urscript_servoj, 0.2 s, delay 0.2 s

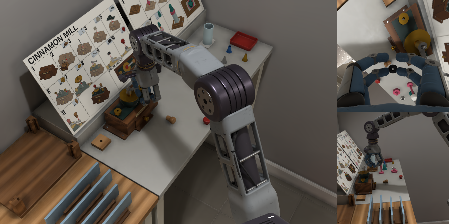R joints 25 26 86 1 67 4, 852 -245 146, 4 1 -100, 87 -49 3, 12, tips 19 -15 131, 18 14 130, -18 15 131, -18 -16 131. Torso joints 314. Camera 252 534 1194, 36 -55 -75, -83 -55 1
servoj([0.4340, 0.4542, 1.4927, 0.0259, 1.1623, 0.0730])
rq_move(230)
set_thumb([0.019, -0.015, 0.131])
set_index([0.018, 0.014, 0.130])
set_middle([-0.018, 0.015, 0.131])
set_ring([-0.018, -0.016, 0.131])
set_torso([0.314])

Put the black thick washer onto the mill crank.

servoj([0.4191, 0.4920, 1.3876, 0.0426, 1.1806, 0.5767])
set_thumb([0.019, -0.014, 0.131])
set_index([0.018, 0.014, 0.131])
set_middle([-0.018, 0.010, 0.128])
set_ring([-0.018, -0.009, 0.128])
